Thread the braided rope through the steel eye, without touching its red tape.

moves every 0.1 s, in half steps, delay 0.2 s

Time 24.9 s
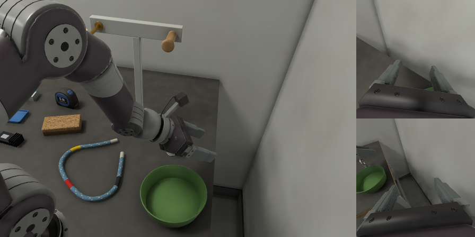C540 R537626285546552572585497448094e476540223 L523629368582553520526498403077e458539326

L390506516498494508493
L391506518498494508500
L391508518498496508494
L390510516498496508500
L389512514499496510494
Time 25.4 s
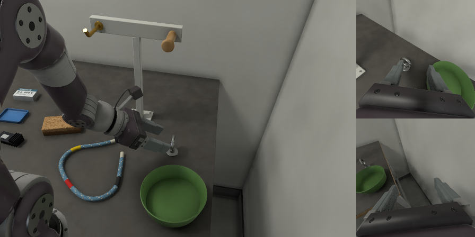C540 R537626285546552572585497448094e476540223 L494630373578558523530498405056e445536327

L391512513499496510500
L391512513498494508494
L391512513498494508500
L391516513499496510495
L397520515499496510500
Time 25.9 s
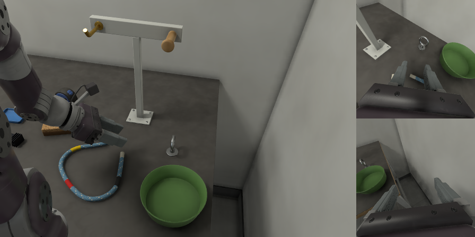C540 R537626285546552572585497448094e476540223 L466633378573564525534499406044e433536330

L406526515498496508500
L419536514498496508500
L435542515498496508500
L454542511
L468534508500498504500
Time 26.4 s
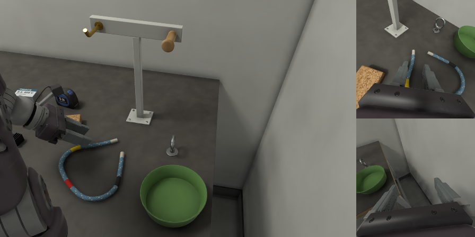C540 R537626285546552572585497448094e476540223 L441641382568569527537500407039e420541335

L484520504500498504500
hold
hold
hold
L499498498
